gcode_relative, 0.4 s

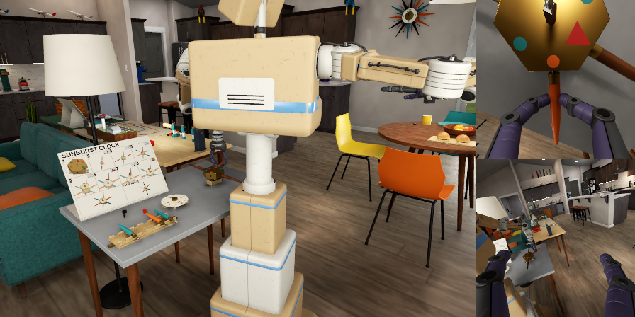R 235 -452 494, 54 83 -14, 79 -55 -27, 126, tips 0 -74 146, 0 74 147. L 392 373 65, 0 0 -100, -17 99 0, 8, tips 0 12 144, 0 -13 145. Base. Camera -1069 -385 637, 87 38 -31, 40 -92 -2

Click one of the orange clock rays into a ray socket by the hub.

T1 G91 G1 X1.2 Y1.1 Z0.1
T2 G91 G1 X-11.8 Y-1.5 Z-0.7 A0.0 B0.0 C0.0 S0.0
